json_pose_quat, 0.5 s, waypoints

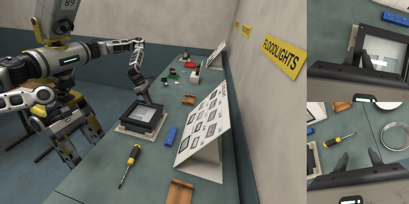R 435 -280 144, 57 0 -82, 0 -100 0, 60. L 456 201 84, 48 5 -88, 10 -100 0, 24. Base. Camera 804 -547 566, -34 79 -50, 91 42 4
{"right": {"position": [0.435, -0.280, 0.144], "rotation": [0.002, 0.954, 0.000, 0.300], "gripper": 0.060}, "left": {"position": [0.456, 0.201, 0.084], "rotation": [0.011, -0.967, -0.047, -0.249], "gripper": 0.024}, "base": [0.000, 0.000, 0.000]}

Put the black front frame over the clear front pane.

{"left": {"position": [0.455, 0.201, 0.067], "rotation": [0.011, -0.966, -0.047, -0.254], "gripper": 0.000}}
